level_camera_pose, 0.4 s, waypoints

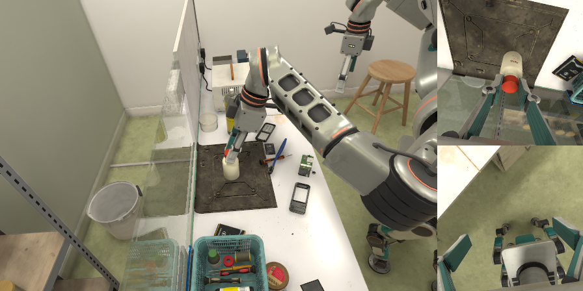R 392 530 842, 0 100 0, 51 0 86, 144. L -18 528 528, -35 94 0, 1 0 -100, 29. Camera 669, -7 69 72, 100 10 0
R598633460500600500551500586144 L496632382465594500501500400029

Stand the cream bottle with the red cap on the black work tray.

R598633460501600500551500586144 L497639377466594499501500400023
